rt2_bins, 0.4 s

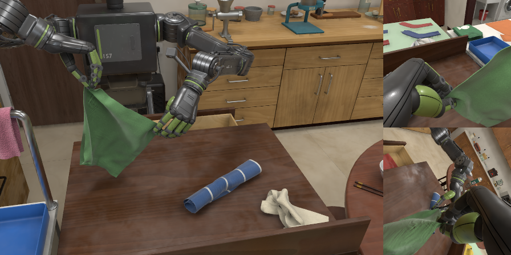R 580 -75 1126, 19 25 -95, -35 92 17, 0, tips 13 42 124, 22 50 125, 3 50 126, -13 47 121, -27 49 109. L 603 86 984, -4 -62 -78, -99 15 -7, 0, tips 15 -37 125, 22 -49 125, 4 -48 126, -13 -47 122, -28 -49 109. Base. Camera 1383 11 1496, -82 17 -54, 20 98 1

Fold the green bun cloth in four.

0 135 124 119 140 127 125 254 128 128 128 128 128 128 128 128 128 128 128 128 128 128 128 130 143 146 151 122 139 255 128 128 128 128 128 128 128 128 128 128 128 128 128 128 128 128 128 128
